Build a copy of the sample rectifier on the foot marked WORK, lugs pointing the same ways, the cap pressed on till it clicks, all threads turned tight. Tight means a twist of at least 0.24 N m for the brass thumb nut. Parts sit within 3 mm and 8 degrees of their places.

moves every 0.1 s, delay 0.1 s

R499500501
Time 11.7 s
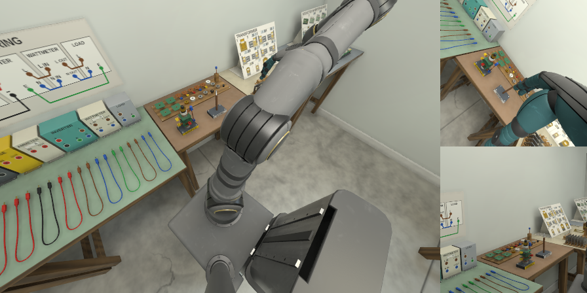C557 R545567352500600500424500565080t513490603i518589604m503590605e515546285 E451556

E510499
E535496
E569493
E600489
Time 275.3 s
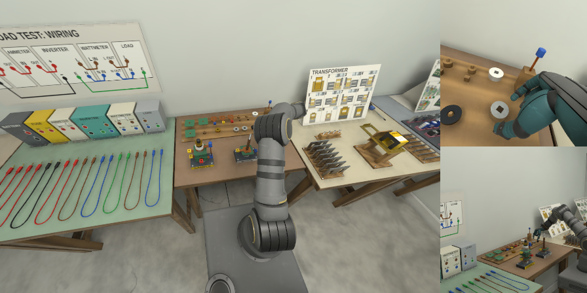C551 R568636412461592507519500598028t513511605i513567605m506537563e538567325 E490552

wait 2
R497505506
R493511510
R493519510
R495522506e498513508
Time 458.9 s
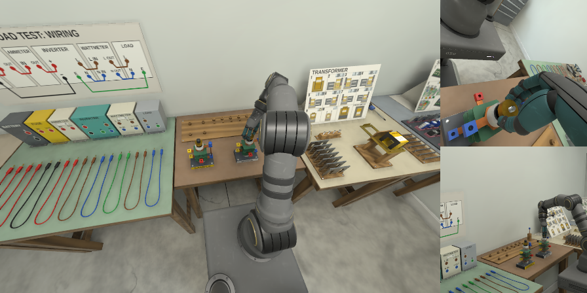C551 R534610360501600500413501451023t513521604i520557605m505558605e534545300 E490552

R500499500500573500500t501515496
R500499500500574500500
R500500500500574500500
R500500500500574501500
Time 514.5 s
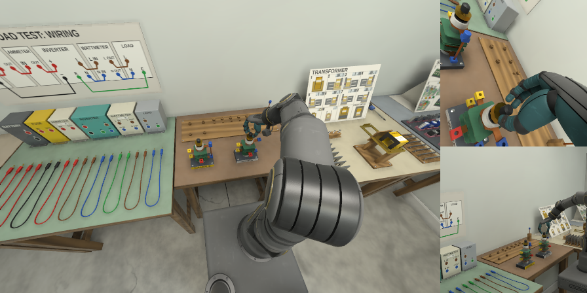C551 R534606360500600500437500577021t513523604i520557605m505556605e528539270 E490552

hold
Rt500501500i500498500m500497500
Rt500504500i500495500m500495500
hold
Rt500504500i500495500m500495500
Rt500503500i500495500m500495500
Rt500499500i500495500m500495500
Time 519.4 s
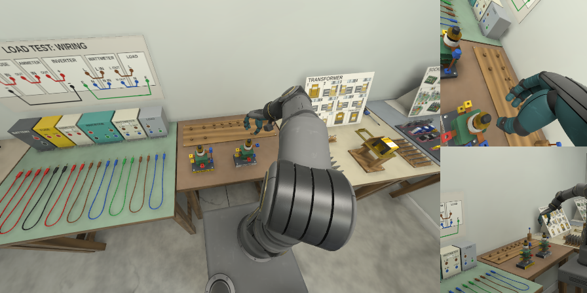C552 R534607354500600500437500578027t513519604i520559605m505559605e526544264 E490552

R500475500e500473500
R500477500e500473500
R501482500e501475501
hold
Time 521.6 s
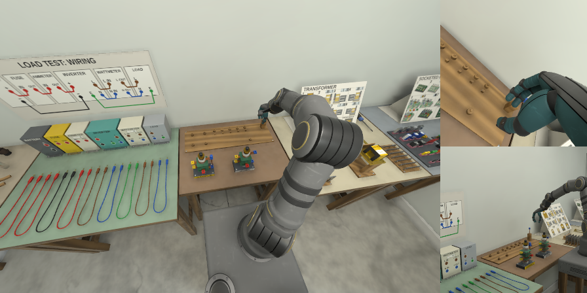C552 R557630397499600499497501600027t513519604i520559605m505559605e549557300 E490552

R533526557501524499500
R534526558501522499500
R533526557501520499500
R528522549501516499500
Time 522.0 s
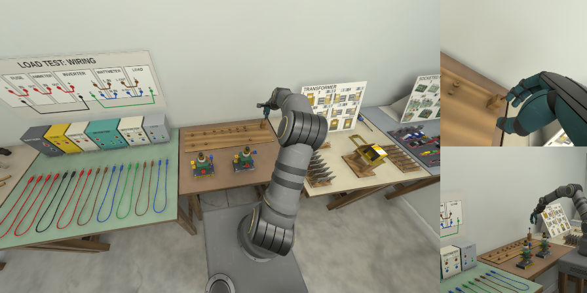C552 R568638415499600499524501597027t513519604i520559605m505559605e548572318 E490552

R522517538501511499500
R513510523
R507504511501503499500
hold
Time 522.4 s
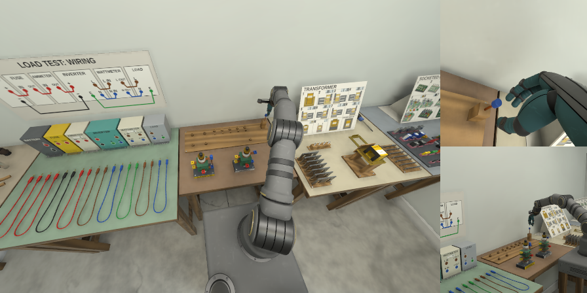C552 R574644427500600500535500594027t513519604i520559605m505559605e549585326 E490552

hold
R500500500
hold
R498503503
R496508509
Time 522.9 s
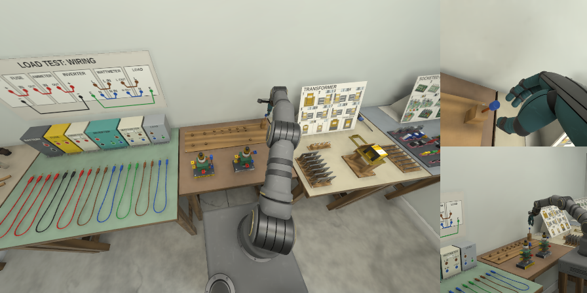C552 R575644427500600500536500593027t513519604i520559605m505559605e549586327 E490552

R495516511
R496522509
R498520505
R499513502
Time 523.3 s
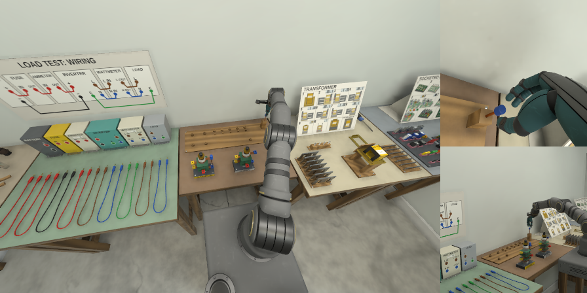C552 R573649430500600500536500593027t513519604i520559605m505559605e549592329 E490552

R500506500
hold
hold
hold
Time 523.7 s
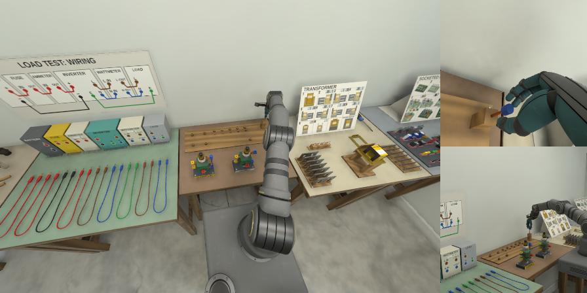C552 R573652431500600500536500593027t513519604i520559605m505559605e549593329 E490552

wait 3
R500499499
hold
hold
R500499500
hold
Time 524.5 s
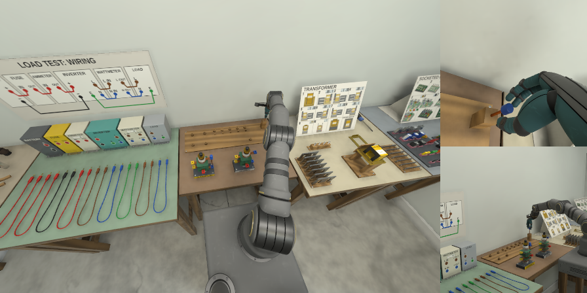C552 R573651430500600500536500593027t513519604i520559605m505559605e548592329 E490552

hold
Rt499503501i498497501m498497501
Rt499504501
hold
Rt501506500i500497500m499496499
Rt501507499i500496500m500495499
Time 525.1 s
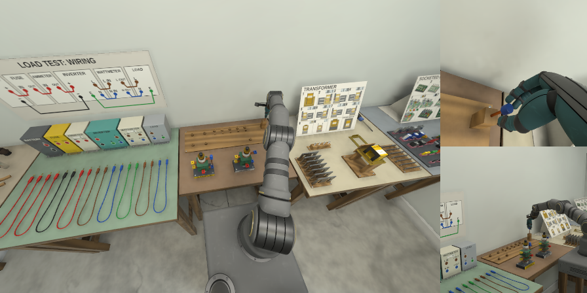C552 R573651430500600500536500593021t512523605i519556606m503556606e548592329 E490552

Rt501508499
Rt501507499i499496499m500496499
Rt501506499i499495499m500496499
Rt501507498i499494498m500496499
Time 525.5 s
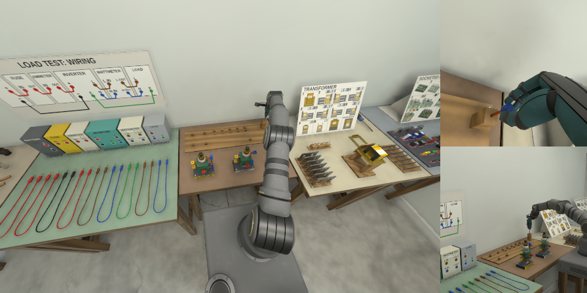C552 R573651430500600500536500593009t513530605i518553606m503551605e548592329 E490552

Rt500509498m500496499
Rm500496499
Rt500509497m501496499
Rt499509497
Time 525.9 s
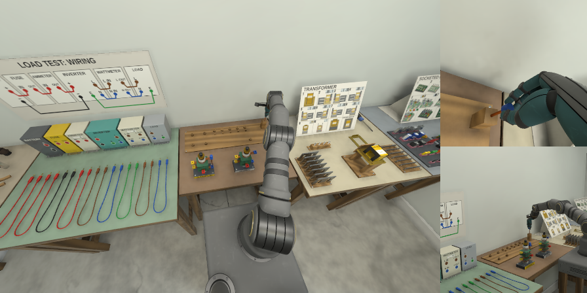C552 R573651430500600500536500593007t513531605i518552606m503548605e548592329 E490552

hold
R500493500
R500483500
R500466500500499500500t499508498
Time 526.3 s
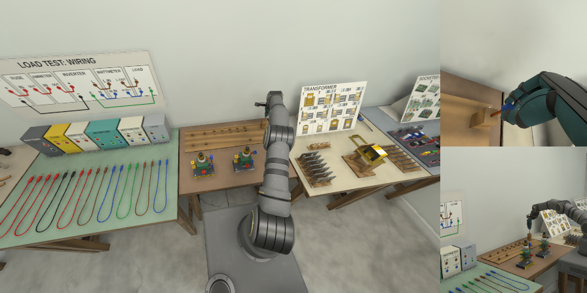C552 R573650430500600500536500593007t512531605i518552606m504549605e548592329 E490552

R500451498
R497445490500495500500t499509497
R493451475500488500500t499511497
R488465461500481500500
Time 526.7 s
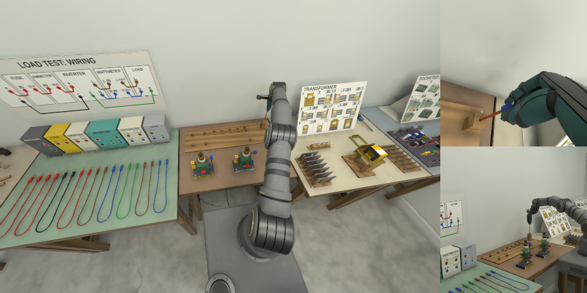C552 R573636429501600500533499594007t512531605i518552606m504549605e549583325 E490552

R485477451499476500500
R482486446499475500500
R481491444499474500500
R481492442499474500500
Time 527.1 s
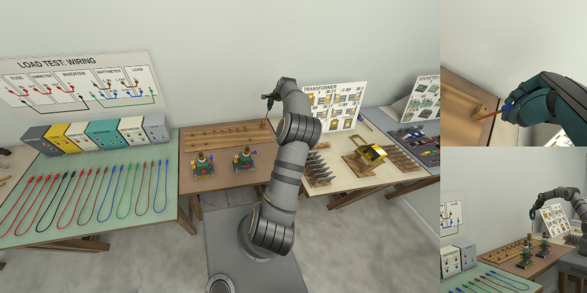C552 R568628414501600500508500600007t511531605i518552606m504549605e552565310 E490552

R481492441499474500500
R480491439499475501500
R479490437499475501500
R479487435499475501500
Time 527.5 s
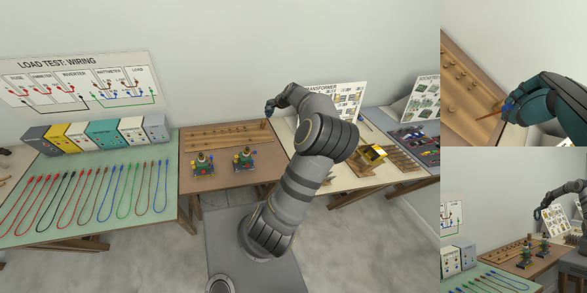C552 R561625394501600500480500598007t511531605i518552606m504549605e553555294 E490552

R479485434499475501500
R479483434499476501500
R479482435499477501500
R482486444500480501500
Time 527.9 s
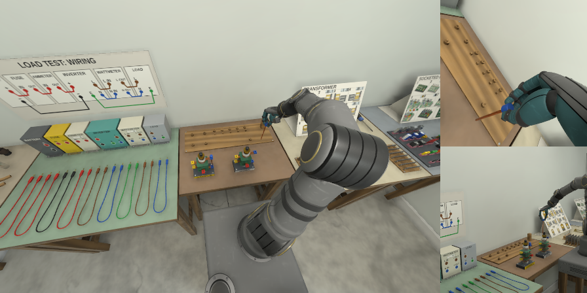C552 R555620373501600500454500589007t511531605i518552606m504549605e542548279 E490552

R486495459500483501500
R492502475500488501500
R497504488499492501500
hold
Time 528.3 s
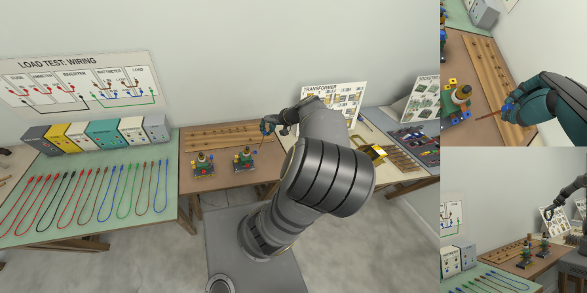C552 R550618359501600501439500579007t511531605i518552606m504549605e535547274 E490552

R500500500
hold
hold
hold
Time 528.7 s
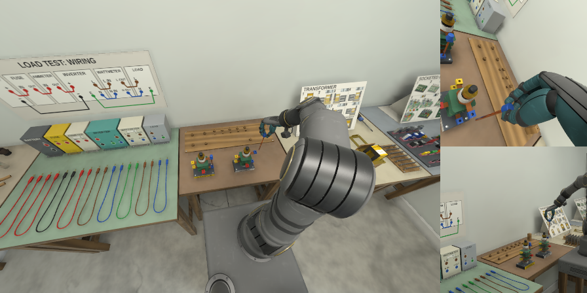C552 R550619359500600500437500577007t511531605i518552606m504549605e535547274 E490552

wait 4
R495501500501500498500
R490503499
R487504498501500497500
R488505498501500498500
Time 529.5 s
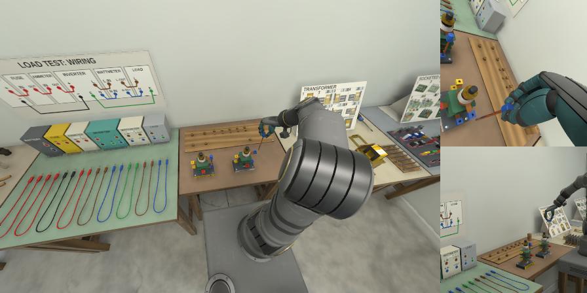C552 R548619358502600501437500577007t511531605i518552606m504549605e533547273 E490552

R492504499
hold
hold
hold
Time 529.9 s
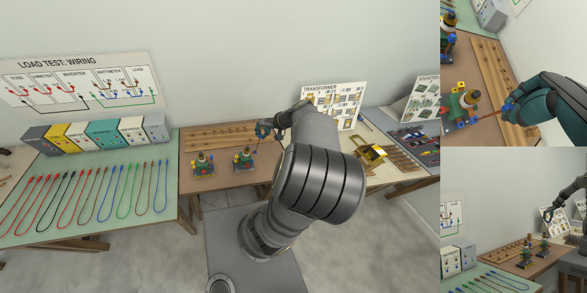C552 R546621358503600502437501577007t511531605i518552606m504549605e531547272 E490552

hold
R500500501
R500501501
R499502501
R500504500
R500505500
R500506500
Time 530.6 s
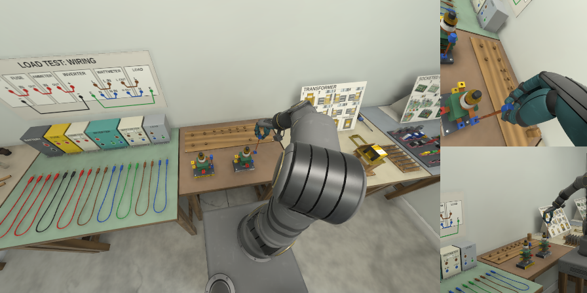C552 R545622358503600502437501577007t511531605i518552606m504549605e532547273 E490552

R500506501
R500506501
hold
hold
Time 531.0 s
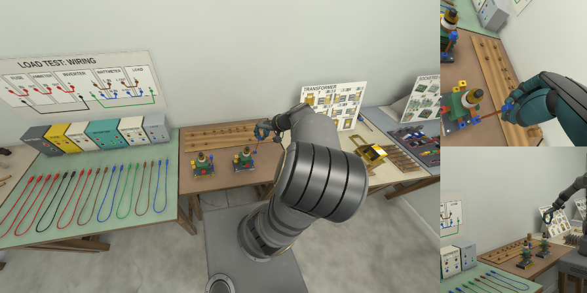C552 R545624358503600502437501577007t511531605i518552606m504549605e533547273 E490552

hold
hold
R501507500
R501515500
R500523500
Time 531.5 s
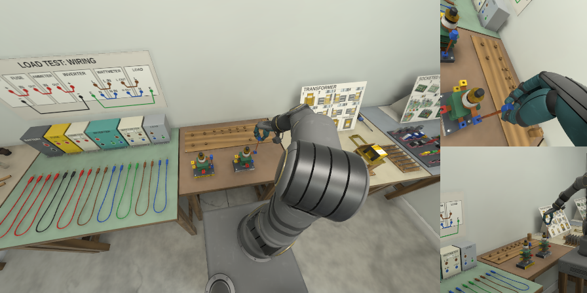C552 R546626358503600502437501577007t511531605i518552606m504549605e533547274 E490552

R500528501
R500530501
R500530501
R500527500
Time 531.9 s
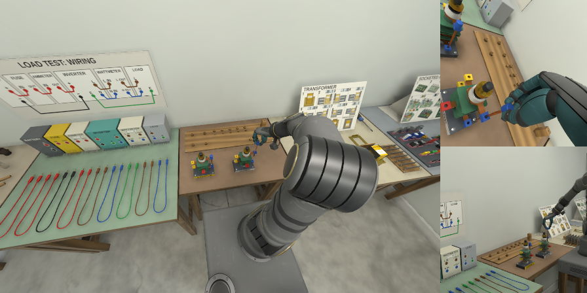C552 R545635358503600502437501577007t511531605i518552606m504549605e538548277 E490552

R500522500
R500514500
hold
hold
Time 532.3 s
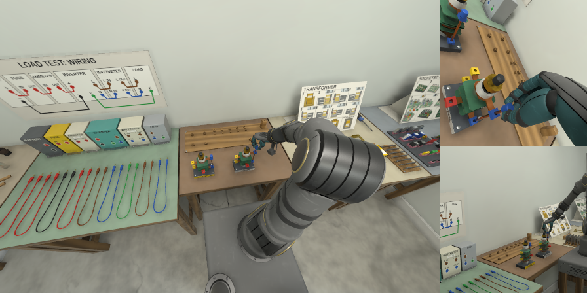C552 R545641358503600502437501577007t511531605i518552606m504549605e541548279 E490552

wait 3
R501501500501500499500
R501503500
R501505500
R500506501
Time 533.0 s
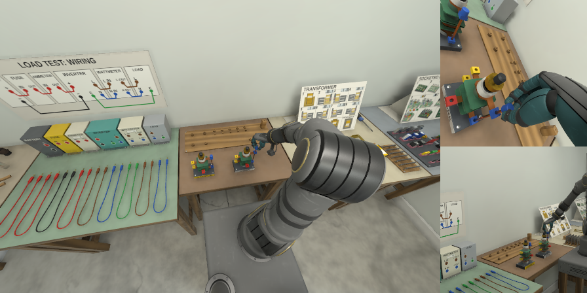C552 R546641358504600503437500578007t511531605i518552606m504549605e542548279 E490552

R500506501
R500506500
R500506500
R500506500
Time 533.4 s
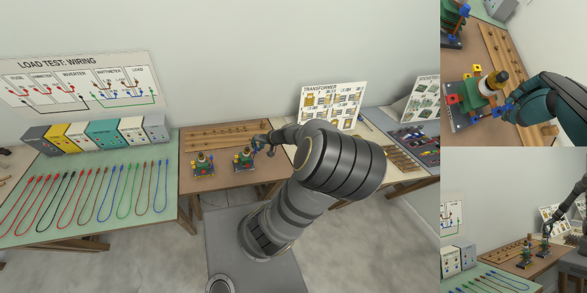C552 R546643358504600503437500577007t511531605i518552606m504549605e543548280 E490552

R500506501
R500506501
R500506501
R500505500
